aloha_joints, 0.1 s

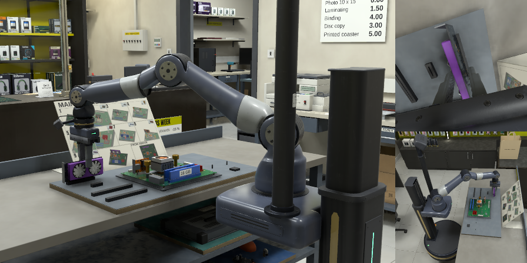R joints -25 68 33 0 80 115, 652 275 82, 0 0 -100, 100 0 0, 29. Torso joints 533. Base. Camera -766 1138 469, 71 -69 -17, -70 -72 0
[-0.434, 1.180, 0.568, 0.002, 1.392, 2.000, 0.26, 0.533, 0.000, 0.000, 0.000]

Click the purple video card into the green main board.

[-0.435, 1.183, 0.562, 0.001, 1.396, 2.001, 0.09, 0.533, 0.000, 0.000, 0.000]
